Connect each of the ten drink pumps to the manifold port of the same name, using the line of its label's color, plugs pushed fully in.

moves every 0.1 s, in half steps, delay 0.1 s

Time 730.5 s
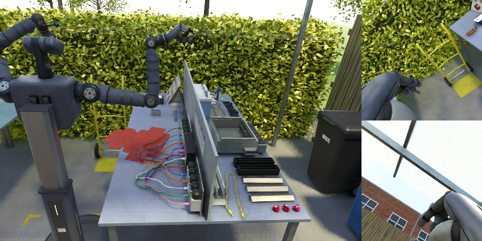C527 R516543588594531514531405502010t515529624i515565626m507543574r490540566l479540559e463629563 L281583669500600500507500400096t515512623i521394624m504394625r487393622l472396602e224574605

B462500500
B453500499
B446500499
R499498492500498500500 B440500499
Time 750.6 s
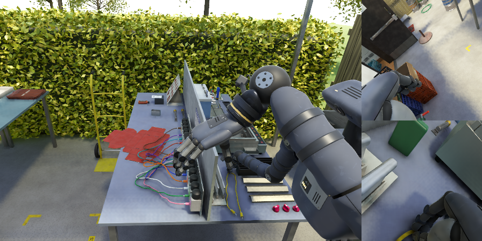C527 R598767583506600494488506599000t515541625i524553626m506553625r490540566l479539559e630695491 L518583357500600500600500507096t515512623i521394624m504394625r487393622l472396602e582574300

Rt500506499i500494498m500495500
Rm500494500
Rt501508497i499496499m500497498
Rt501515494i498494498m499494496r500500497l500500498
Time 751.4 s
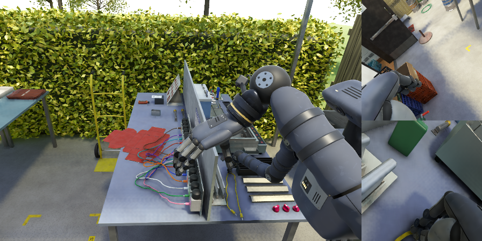C527 R598767583506600494488507599000t515543625i524548625m507551626r490540563l479539557e630695491 L518583357500600500600500507096t515512623i521394624m504394625r487393622l472396602e582574300

R503478496509492508500t500489500i500508500m499510500r500500502
R505478493507482505500t501486500i500513500m500510500
R506486489504474503500t501487501i499509500r500500502l500500501
R506494487502466500500i499507500l500500501
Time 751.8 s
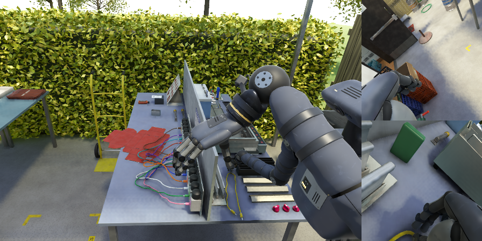C527 R598763581502600499479501598009t515535624i524558625m506560625r490540565l479539559e635696488 L518583357500600500600500507096t515512623i521394624m504394625r487393622l472396602e582574300

R507498485500464498500
R504498487498464498500
R504498487498464498500
R507498485498464498500
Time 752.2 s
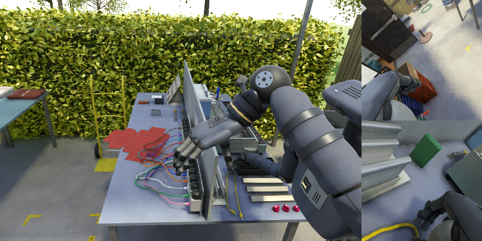C527 R600763578503600500453502588016t515531624i523562625m506562625r490540566l479539559e646694489 L518583358500600500600500507096t515512623i521394624m504394625r487393622l472396602e582574300

R505498483498462498500
R505498483498462498500
R507498485498464498500
R507498485498464498500
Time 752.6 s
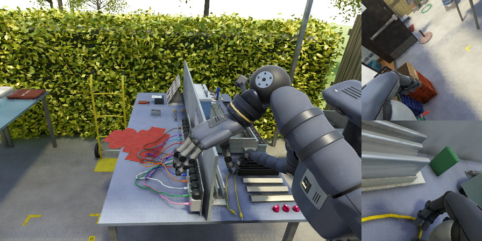C527 R601762575506600501430504571016t515531624i523562625m506562625r490540566l479539560e655688494 L518583357500600500600500507096t515512623i521394624m504394625r487393622l472396602e582574300

R504498487498464498500
R505498485498464498500
R505498485500464500500
R507500485498464500500
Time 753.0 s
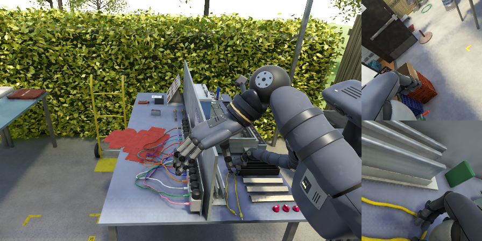C527 R602762571507600502413506549016t515531624i523562625m506562625r490540566l479539560e660683499 L518583358500600500600500507096t515512623i521394624m504394625r487393622l472396602e582574300

R504498487498468498500
R502498488500474498500
R503500492500484498500
hold
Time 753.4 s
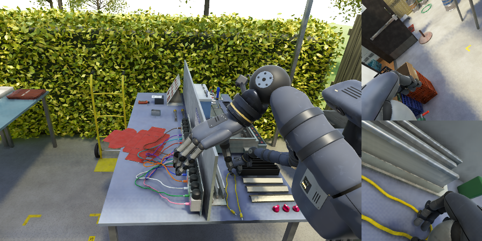C527 R603762569508600503405507530016t515531624i523562625m506562625r490540566l479539560e661681501 L518583357500600500600500507096t515512623i521394624m504394625r487393622l472396602e582574300

hold
R502514498500496502500
R506528499500492502500
R504530499498494500500
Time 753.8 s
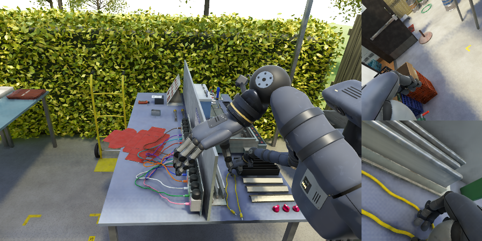C527 R604763568508600503404507526016t515531624i523562625m506562625r490540566l479539560e661681502 L518583357500600500600500507096t515512623i521394624m504394625r487393622l472396602e582574300

R500524500
hold
hold
R502502498i501501501
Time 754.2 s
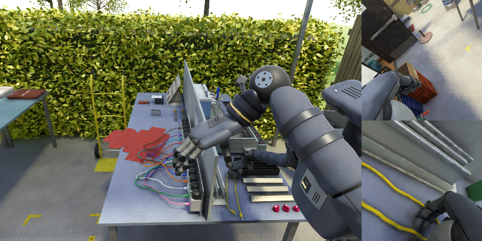C527 R604767568508600503403507523015t515531624i523561625m506562625r490540566l479539560e657682502 L518583357500600500600500507096t515512623i521394624m504394625r487393622l472396602e582574300

Ri501501501
Rt500504500i501498501m500496500
Rt500505500i500496500m500495500
Ri500495500m500495500
Rt500505500i500494500m500495500
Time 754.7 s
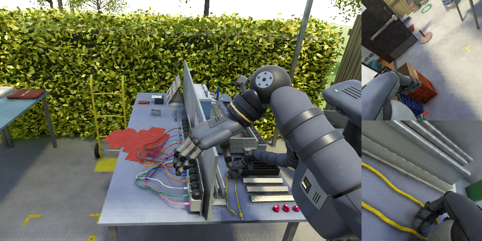C527 R604767568507600503403507524011t515534624i524560626m506559625r490540566l479539560e657682502 L518583357500600500600500507096t515512623i521394624m504394625r487393622l472396602e582574300

Rt500504500i500495500m500495500
Rt499504500i500495500m500495500
Rt499504500i500495500m500496500
Rt499505500i500494500m500495500
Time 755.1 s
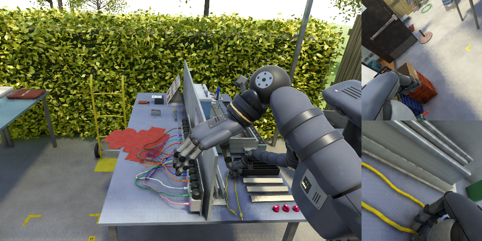C527 R604767568508600503403507523001t516538624i524554626m506554625r490540566l479539560e657682502 L518583357500600500600500507096t515512623i521394624m504394625r487393622l472396602e582574300

Rt499506500i500494499m500494500
Rt499508499i499498499
Rt500508497i498496498m500496497
Rt501516494i497492497m499492495r500500497l500500498
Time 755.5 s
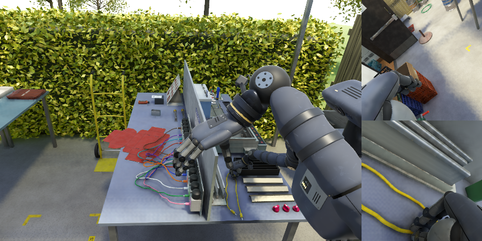C527 R604767568508600503403507524000t516539626i525550626m506551627r490540566l479539560e657682502 L518583357500600500600500507096t515512623i521394624m504394625r487393622l472396602e582574300

R502496498500498500500t502523490i496488495m499488492l501500497
R503484496t502524490
R501476494i497490496r500500497l501501497
R501470494502500498500m497492496
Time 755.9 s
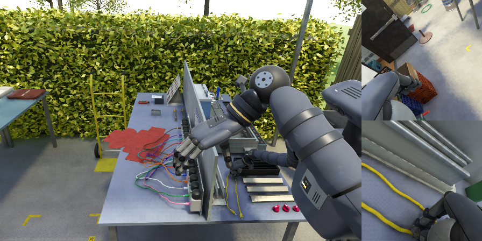C527 R604766568508600503403507523000t516545624i523548625m508548625r490540564l479539557e659682502 L518583358500600500600500507096t515512623i521394624m504394625r487393622l472396602e582574300

R499464494r500500497l500500498
R499466494500500500500t501519492r500500497l500500498
R499480496t500500501i499501500m501502500r499501498
R500494500t500501500i499500500r499501501l500500501
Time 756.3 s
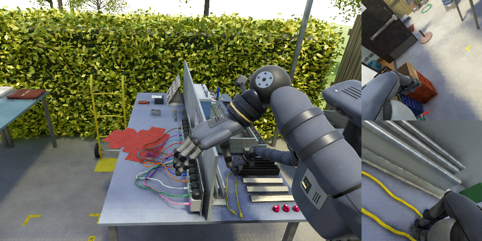C527 R604759567508600504403507523000t515546623i524548625m504547624r491540560l479540554e664679501 L518583357500600500600500507096t515512623i521394624m504394625r487393622l472396602e582574300

Rt500501500i499500500r500501503l500500503
Rt500504498i498497499m500499499l500500502
Rt500502499i499498499m500499500r500500501
Rt500500499m500501500r500500501l500500501
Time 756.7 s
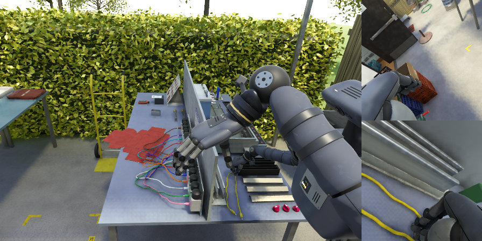C527 R604758567508600504403507523000t516545624i524551626m506550625r490541562l479540556e665679501 L518583358500600500600500507096t515512623i521394624m504394625r487393622l472396602e582574300

Rm500501500
Rt500501499m500500499r500500501
Rt500503499m500499500
Rr500500499l501500499
R501506504500502502500t500499500i500501500m500502501r499500500l501500500
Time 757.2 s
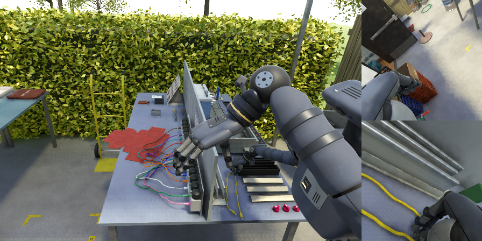C527 R604758567508600504403507523000t516544624i524551626m506550625r490541563l478540557e665679501 L518583357500600500600500507096t515512623i521394624m504394625r487393622l472396602e582574300

R505514509500504502500t500492500i502509501m500508501r500500502l500500501
R506518511500506502500t500487500i501509500m500513501l500499503
R504516511499506504500t500488500i500510500r500500502
R504516511499506504500i499505499r500500502
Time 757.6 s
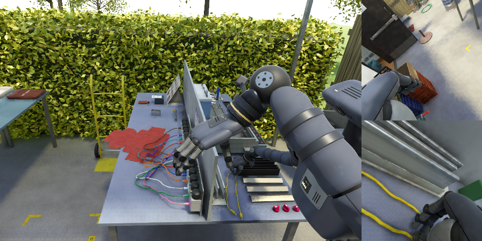C527 R605760568507600503403506525000t516541624i525556626m506554625r490541564l479540557e663680501 L518583357500600500600500507096t515512623i521394624m504394625r487393622l472396602e582574300

R504518511500506502500m500502500
R503518507i499500500
R502520502500502500500
R500520500t499501501m501499499
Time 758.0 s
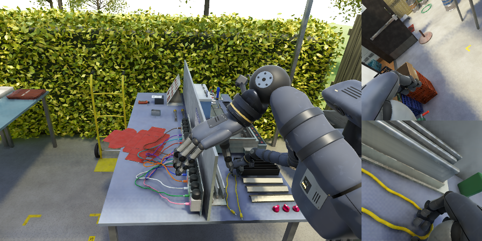C527 R606764570505600502404504529016t516531624i524562625m506563626r490541566l479539559e660681502 L518583357500600500600500507096t515512623i521394624m504394625r487393622l472396602e582574300

R500520500
R500512500
Ri500501500
hold
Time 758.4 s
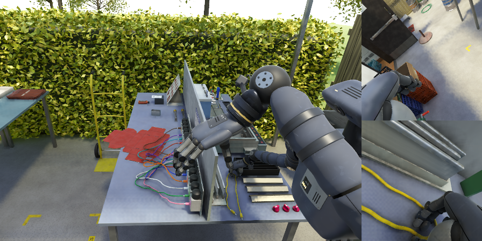C527 R605767570505600502404504529014t515532624i524560625m507562625r490541566l479539559e657683502 L518583357500600500600500507096t515512623i521394624m504394625r487393622l472396602e582574300

Ri500502500
hold
R506510499500500502500
R508512499501500506500i500502501
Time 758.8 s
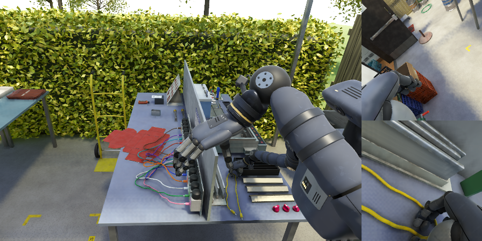C527 R605768570505600502405504529014t515532625i524561625m507562625r490541566l479539559e657683502 L518583357500600500600500507096t515512623i521394624m504394625r487393622l472396602e582574300

R508512499
Rt500499500i500502501
Rt500498500
hold
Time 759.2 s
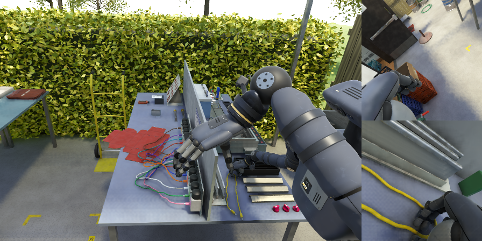C527 R606768570501600503404500529013t515533624i524562625m507562625r490541566l479539559e656683501 L518583357500600500600500507096t515512623i521394624m504394625r487393622l472396602e582574300

Rt500502500i500498500m500497500
Rt500503500i500496500m500495500
Rt500504500
Rt500504500i500495500m500495500
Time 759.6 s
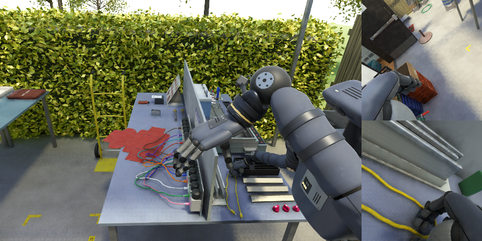C527 R606768570501600503404500529012t515533624i524561625m507559625r490541566l479539559e656683501 L518583357500600500600500507096t515512623i521394624m504394625r487393622l472396602e582574300

Rt500504500i500495500m500495500
Ri500494500m500495500
Rt499504500i499493499m500495500
Rt499504500i499492499m500495500
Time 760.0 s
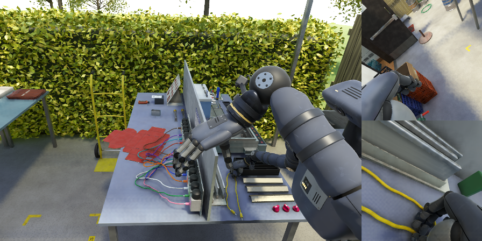C527 R605767571501600503404500530003t516538624i524558626m507554625r490541566l479539559e656683501 L518583357500600500600500507096t515512623i521394624m504394625r487393622l472396602e582574300

Rt499505500i499493499m499494500
Rt499506500i500493499m499498499
Ri499496499m499496498
R509516495t500511496i498494497m499493496r500500498l500500499
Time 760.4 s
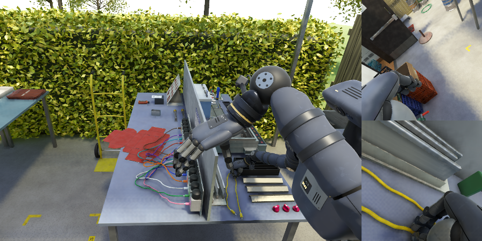C527 R605767571501600503404500529000t516539625i524552626m507552627r490541566l479539559e656683501 L518583357500600500600500507096t515512623i521394624m504394625r487393622l472396602e582574300

Rt501517493i497490496m499488495r500500497l501500497
Rt501520492i497488496m499487494
Rt501520492r500500497
Rr500500497l501500497
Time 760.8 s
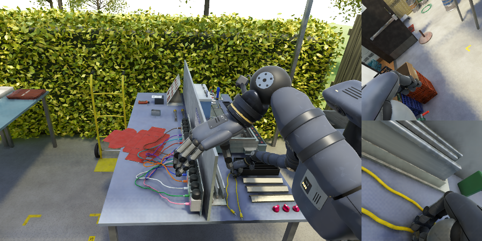C527 R606767571501600504404500530000t516540625i525552626m507551626r490540564l479539557e656683501 L518583357500600500600500507096t515512623i521394624m504394625r487393622l472396602e582574300

Ri496489496
Rt501521492r500500497
Rr500500497l500500498
Rt501521492
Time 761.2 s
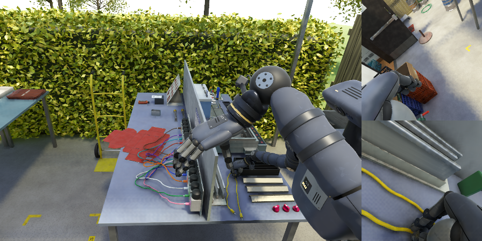C527 R606767571501600503404500530000t516540625i525551626m508550626r491540560l480539554e656683501 L518583357500600500600500507096t515512623i521394624m504394625r487393622l472396602e582574300

R507514495t500515494i497493497m498494496r499500500l500501500
Rt499504497i499502499m499503498r499500503l500500503
R507512497t499495499i500508500m499510499r500499504l500500506
R509512497498500498500t500493499i499507499m500511500r500499504
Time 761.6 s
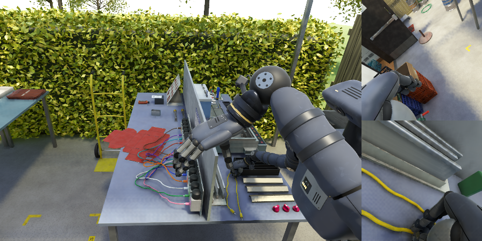C527 R605767571501600503404500530000t515539625i523550626m507551625r490540561l479539555e656683501 L518583357500600500600500507096t515512623i521394624m504394625r487393622l472396602e582574300

Rt500492500i500513500m500510501r500500502
Rt500495500i500511498m500504500r500500502l500500502
Rt500496501i501511500r500500502
Rr500500502
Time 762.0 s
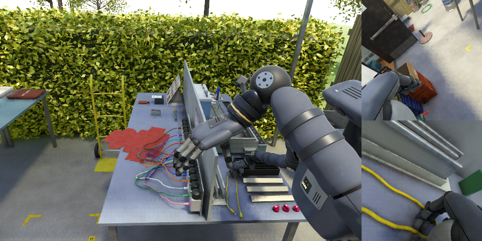C527 R606768571502600503405501530011t515535623i523561624m507561625r490539564l479539559e657683501 L518583357500600500600500507096t515512623i521394624m504394625r487393622l472396602e582574300

Rt500500501i500502501m500499500r500501501
Rt500507498i500495500m500496499r500501499l500500498
Rt501513496i499492499m499494498r500500497l501500497
R503508496500498500500t501514495i499491498m499494497r500500497
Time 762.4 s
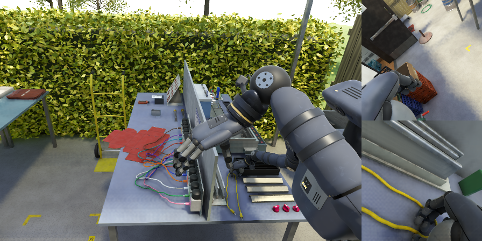C527 R606768571502600503405501530009t515537623i524564625m506559624r490540565l478539559e657683501 L518583357500600500600500507096t515512623i521394624m504394625r487393622l472396602e582574300

R503506494498494500500t501508497i499494499r500500497l501501497
R503506494t500501500i500498500m500498499r500500497
R503508494t500495502i500502501m500501501l501500498
R503508494500498498500r500500497l500500498
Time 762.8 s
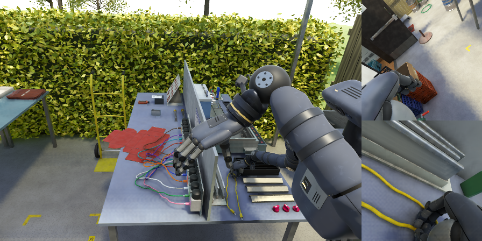C527 R606768570501600502404500527000t516544621i523558623m506556623r490540561l479540556e656683501 L518583357500600500600500507096t515512623i521394624m504394625r487393622l472396602e582574300

Rt500494502i501503501r500501498l500500498
Rt500494502m501502501l500501499
Rt499494502i501504502m501503502r500501501l500500501
Rt499495501r500500503l500500503
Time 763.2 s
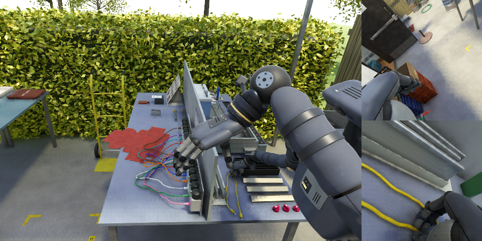C527 R606768570501600503404501527003t516540622i523558624m506557624r490541559l479540554e656683501 L518583357500600500600500507096t515512623i521394624m504394625r487393622l472396602e582574300

Rt500499501i500502501m500499500l500500502
Rt500501500i500501501r499501500
Rl500500499
Rl500500498
Rt500502500m500499500r500500498
hold
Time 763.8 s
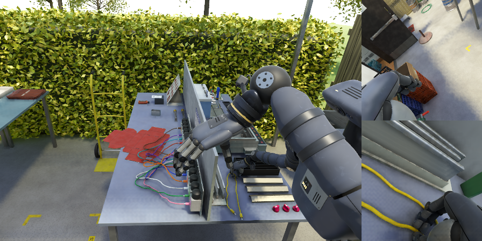C527 R606768570501600503404501527003t515539623i523558624m506557624r490541560l478540555e656683501 L518583357500600500600500507096t515512623i521394624m504394625r487393622l472396602e582574300

Ri501501501m500499500
R503506494i501500500
R503500494t500502499m500499499r500501500
R503490494m500498500
R501480494
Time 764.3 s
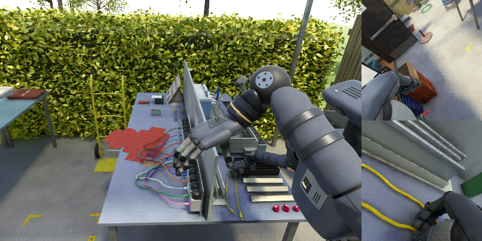C527 R606768569502600502404501527001t515541623i523558624m506556624r490541559l478540554e657683501 L518583357500600500600500507096t515512623i521394624m504394625r487393622l472396602e582574300

R501472494t500501500
R501470492
R501480494
Ri500499500
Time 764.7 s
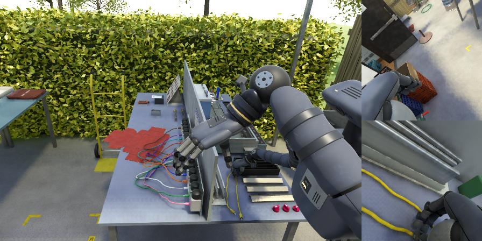C527 R607763568502600502404501527000t515542623i524558624m506555625r490542559l478540554e662681500 L518583357500600500600500507096t515512623i521394624m504394625r487393622l472396602e582574300

Rt500500502i500498501m500496501r500498507l501499506
hold
R498498500t500501501i500497500
R498494489496496501500t500502500i500495500
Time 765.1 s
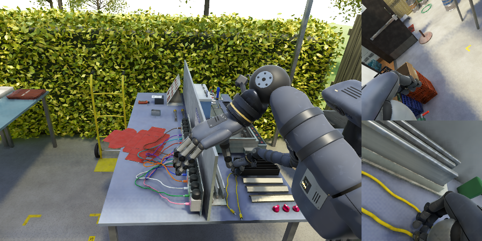C527 R607762568502600502404501526000t515541624i524557625m506552626r490540564l479539558e663681500 L518583358500600500600500507096t515512623i521394624m504394625r487393622l472396602e582574300

R497494481493494503500
R496496487495496503500i500496500
Rt500505498i499499499m500497498r500500499l500500499
Rt500507498i499499499m500496498r500500497l500500497
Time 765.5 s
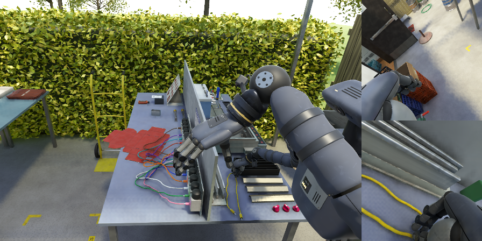C527 R606761565501600499403501524000t515542625i524552626m506552626r490540566l479539560e663681499 L518583357500600500600500507096t515512623i521394624m504394625r487393622l472396602e582574300

R500500500t500505498
R499498496i500500499m499498499
R497494481494494501500t500496500i501506501m500505500l501500500
R494488466485490504500t500482501i501515501m501516501r500500502l501500502
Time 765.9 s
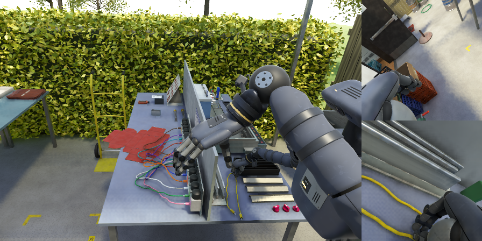C527 R606760565500600499403501524000t515543624i523553625m507551625r490540563l479539557e664681499 L518583358500600500600500507096t515512623i521394624m504394625r487393622l472396602e582574300

R491486460483488505500t500473501i501522501m501529502l500500502
R490488462485488504500t500476500i499516500m500522500r500500502
R494492477491494503500i499513499m499513498r500500501l500500501
R497498491496498501500m499504498r500500501
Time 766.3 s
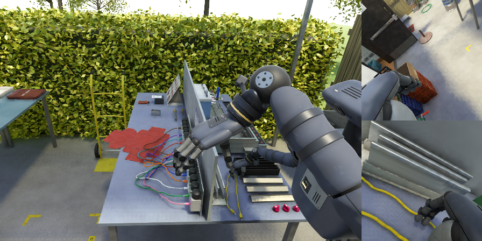C527 R604758557498599488401500515039t515520625i524573626m507576627r490540565l479539559e665680499 L518583357500600500600500507096t515512623i521394624m504394625r487393622l472396602e582574300

hold
Rt500499500
hold
Rt500497500i500504501m500495499
Rt500489501i497513502m499483489
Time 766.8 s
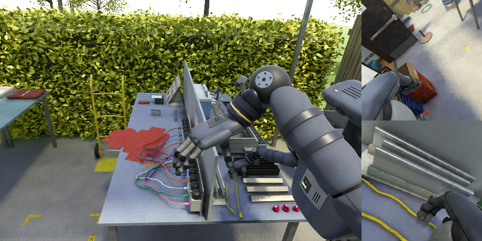C527 R603757555498599486401500514049t515514624i523579625m506579625r490540566l479539559e665680499 L518583357500600500600500507096t515512623i521394624m504394625r487393622l472396602e582574300

Rt500480500i495521500m499469471
Rt500478499i494520498m500470457
Rt500483498i494514497m501484464
Rm501494478
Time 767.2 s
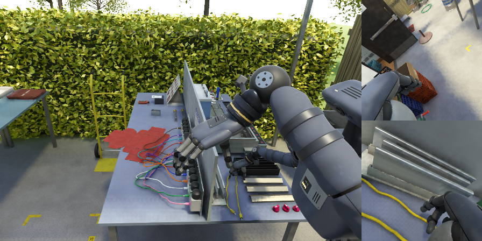C527 R603757555498599486401500514062t515496625i519599626m505549597r490540566l479539559e665680499 L518583357500600500600500507096t515512623i521394624m504394625r487393622l472396602e582574300

hold
Rm500499496
R500500498t500509501i500496501
R499500484496498499500t500517502i500489502
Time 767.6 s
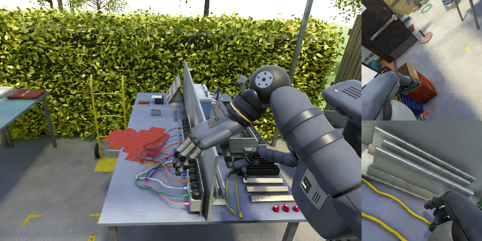C527 R603757555498599486401500514072t515488623i515606624m506543575r490540566l479539559e665680499 L518583357500600500600500507096t515512623i521394624m504394625r487393622l472396602e582574300

R498502467492496501500t500516501i500489501
R497502461490496500500t500513500i500486500
R499502461490496500500t500511500i500489500
R497502461490496500500t500514500i500488500
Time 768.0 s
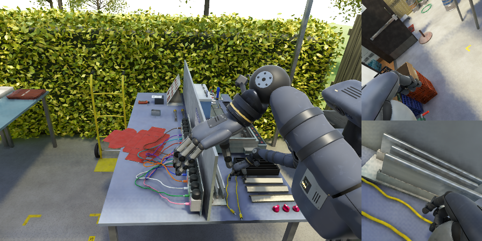C527 R603758549498598481401501512048t515505624i515592625m506544574r490540566l479539559e666680497 L518583357500600500600500507096t515512623i521394624m504394625r487393622l472396602e582574300

R497502461488496500500t500514500i500487500
R497502461490496500500t500511500i500488500
R499502461490496500500t500509500i500488500
R499502461490496500500t500508500i500488500
